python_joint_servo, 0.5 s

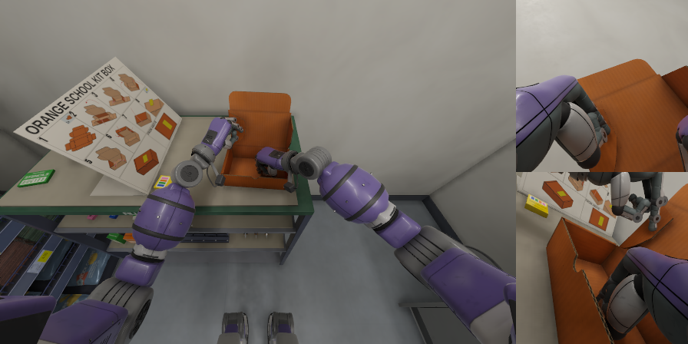R joints 46 30 -46 99 48 -43 -9, 503 -8 903, 21 25 -95, 61 73 32, 0, tips 21 45 80, 17 47 124, 6 43 75, -10 40 66. L joints 26 14 -15 102 65 -15 -40, 570 59 1028, 72 -48 -50, -48 17 -86, 0, tips 21 -44 80, 17 -47 124, 6 -44 75, -10 -40 66. Torso joints 497. Base. Head 0 52. Camera 122 0 1384, 62 0 -79, 0 -100 0
right.servo_j([0.797, 0.516, -0.795, 1.723, 0.844, -0.751, -0.153])
right.gripper.move(0.000)
right.move_thumb(0.021, 0.045, 0.080)
right.move_index(0.017, 0.047, 0.124)
right.move_middle(0.006, 0.043, 0.075)
right.move_ring(-0.010, 0.040, 0.066)
left.servo_j([0.458, 0.247, -0.257, 1.783, 1.135, -0.265, -0.691])
left.gripper.move(0.000)
left.move_thumb(0.021, -0.044, 0.080)
left.move_index(0.017, -0.047, 0.124)
left.move_middle(0.006, -0.044, 0.075)
left.move_ring(-0.010, -0.040, 0.066)
torso.move(0.497)
base.move(0.000, 0.000, 0.000)
head.move(0.001, 0.907)

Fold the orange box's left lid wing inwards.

right.servo_j([0.796, 0.513, -0.800, 1.707, 0.843, -0.749, -0.161])
right.move_index(0.017, 0.048, 0.124)
left.servo_j([0.479, 0.573, -0.160, 1.865, 1.467, -0.658, -0.531])
left.move_thumb(0.022, -0.044, 0.081)
left.move_index(0.017, -0.049, 0.125)
head.move(0.003, 0.905)
